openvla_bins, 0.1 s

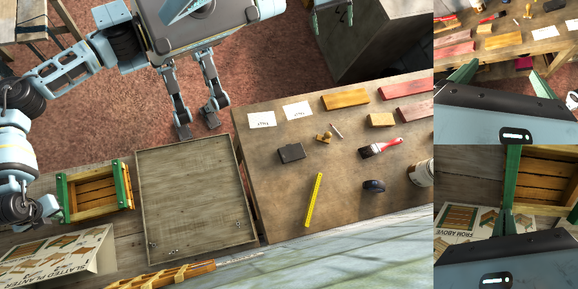R -495 219 788, -2 33 94, 83 -53 20, 2. L 458 -461 1003, 24 93 30, -93 14 33, 110. Base. Camera 964, 3 -33 -94

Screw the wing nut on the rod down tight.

128 128 128 127 129 129 98 128 128 128 128 128 128 255 128 128 128
